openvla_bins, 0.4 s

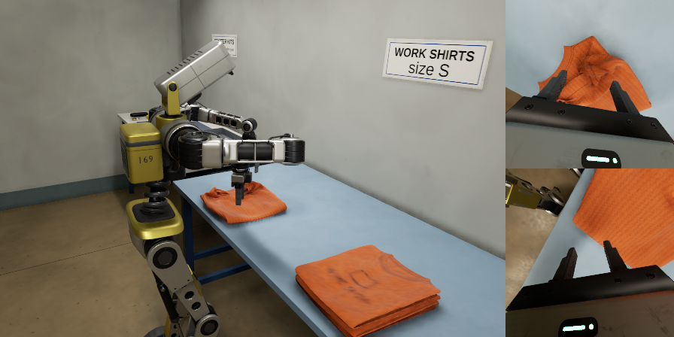R -51 121 1456, -2 94 34, 15 -34 93, 50. L -22 -1 1754, -3 94 35, 87 19 -45, 80. Base. Camera 724, 2 -94 -34

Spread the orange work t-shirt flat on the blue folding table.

126 127 131 128 125 127 116 138 130 122 128 133 130 186 128 128 137
